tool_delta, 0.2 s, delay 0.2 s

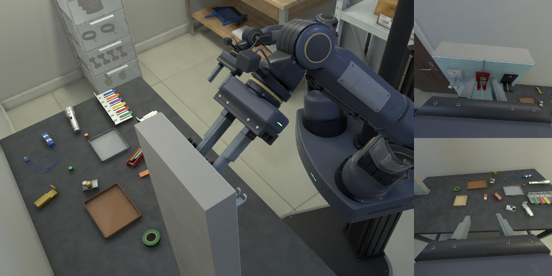R -47 928 1195, -68 54 -50, -59 0 81, 58. L -34 456 400, -68 56 -47, -56 1 83, 34. Base. Camera 1963, -6 72 70, 100 9 0

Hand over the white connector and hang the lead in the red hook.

R500500500 L483499448500500500510
